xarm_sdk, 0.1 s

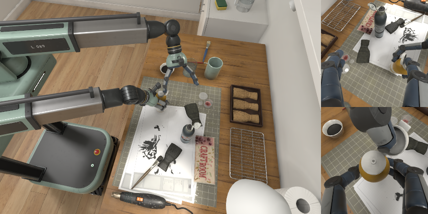R 650 248 100, 40 47 -79, 76 -64 0, 44, tips 0 -31 145, 12 29 146, -12 31 146. L 734 286 186, 31 -56 -77, -90 -42 -5, 126, tips 0 75 145, 12 -74 147, -12 -74 147. Camera 734 -198 875, -9 46 -88, 98 19 0
right.set_servo_cartesian([649.9, 248.5, 99.9, 179.9, -38.2, 49.9])
right.set_gripper_position(296)
right.move_thumb(0.0, -31.2, 145.1)
right.move_index(11.5, 29.0, 146.3)
right.move_middle(-11.5, 30.8, 146.3)
left.set_servo_cartesian([734.0, 286.4, 185.6, -175.9, -39.8, -67.5])
left.set_gripper_position(850)
left.move_thumb(0.0, 75.1, 145.2)
left.move_index(11.5, -74.1, 146.5)
left.move_middle(-11.5, -74.1, 146.5)

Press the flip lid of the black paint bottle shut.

right.set_servo_cartesian([650.0, 248.4, 100.1, 179.9, -38.2, 49.9])
right.set_gripper_position(199)
right.move_thumb(0.0, -12.3, 140.1)
right.move_index(11.5, 14.0, 142.2)
right.move_middle(-11.5, 14.8, 142.3)
left.set_servo_cartesian([750.1, 286.6, 181.5, -175.8, -39.9, -67.6])
left.move_thumb(0.0, 75.0, 145.2)
